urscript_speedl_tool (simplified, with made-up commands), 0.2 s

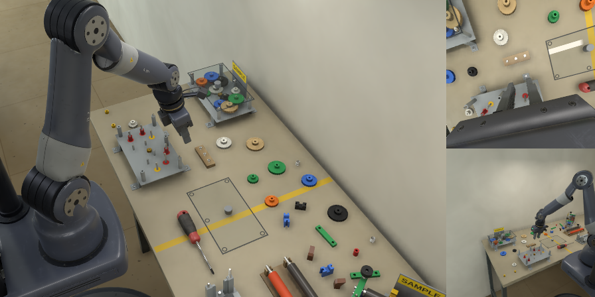R -115 963 1046, 18 98 9, 45 0 -89, 26. Base. Camera 1907, 0 70 72, 100 1 0

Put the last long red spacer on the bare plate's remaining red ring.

speedl(in_tool([0.115, 0.215, 0.012, -0.01, -0.02, 0.00]), a=5)
rq_move(194)
set_base([0.000, 0.000, 0.00])
